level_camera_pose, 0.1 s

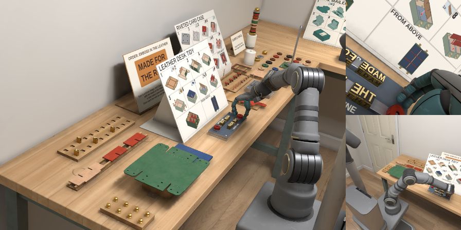R 376 852 1720, 0 100 0, -73 0 68, 32, tips 13 17 104, 18 62 106, 3 62 105. Base. Camera 887, 6 46 89, 99 -12 0
R594713680500600500427500568032t500500500i500500500m500500500 B500500500

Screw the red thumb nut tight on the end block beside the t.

R594713680500600500419500558032
